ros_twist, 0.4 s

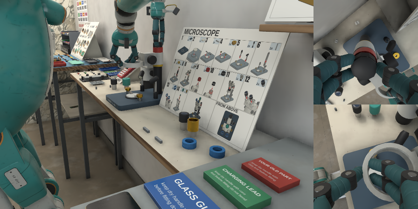R 393 -3 158, 13 51 -85, 97 -25 0, 4, tips 0 -10 145, 12 11 147, -12 11 146. L 535 -11 228, -1 0 -100, -64 -77 0, 26, tips 0 21 145, 12 -23 146, -12 -22 146. Base. Camera 34 -898 305, 46 83 -31, 87 -49 0

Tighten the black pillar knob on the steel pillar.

right_twist: {linear: {x: 0.000, y: 0.000, z: 0.000}, angular: {x: 0.00, y: 0.00, z: 0.00}}
right_gripper: {position: 0.000}
right_thumb: {thumb_x: 0.000, thumb_y: 0.000, thumb_z: 0.000}
right_index: {index_x: 0.000, index_y: 0.000, index_z: 0.000}
right_middle: {middle_x: 0.000, middle_y: 0.000, middle_z: 0.000}
left_twist: {linear: {x: -0.002, y: -0.001, z: 0.000}, angular: {x: 0.01, y: 0.00, z: -0.18}}
left_gripper: {position: 0.012}
left_thumb: {thumb_x: 0.000, thumb_y: 0.000, thumb_z: 0.000}
left_index: {index_x: 0.000, index_y: 0.000, index_z: 0.000}
left_middle: {middle_x: 0.000, middle_y: 0.000, middle_z: 0.000}
cmd_vel: {linear: {x: 0.000, y: 0.000}, angular: {z: 0.000}}
